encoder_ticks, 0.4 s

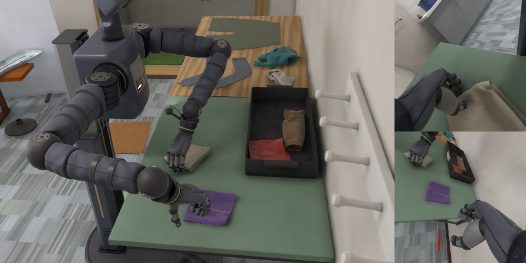R joints 85 100 -87 88 126 -74 -73, 382 -543 200, 0 0 -100, 57 82 0, 49, tips 15 15 124, 21 79 125, 4 79 125, -13 80 122, -28 82 110. L joints 80 10 -117 113 75 -35 -11, 257 -92 16, 3 4 -100, 45 89 5, 29, tips 15 -27 123, 21 -71 125, 4 -71 125, -12 -68 122, -28 -70 109. Torso joints 702. Base. Camera 582 -1347 1019, -16 82 -55, 99 15 -6
3014,3182,1057,3047,3481,1201,1223,49,15,15,124,21,79,125,4,79,125,-13,80,122,-28,82,110,2953,2158,722,3332,2898,1649,1922,29,15,-27,123,21,-71,125,4,-71,125,-12,-68,122,-28,-70,109,702,0,0,2048

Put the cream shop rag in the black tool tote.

3014,3181,1057,3047,3481,1201,1223,49,15,15,124,21,79,125,4,79,125,-13,79,122,-28,82,110,2956,2167,720,3336,2903,1651,1912,19,16,-33,122,21,-65,124,4,-67,124,-12,-64,122,-28,-67,109,702,0,0,2048
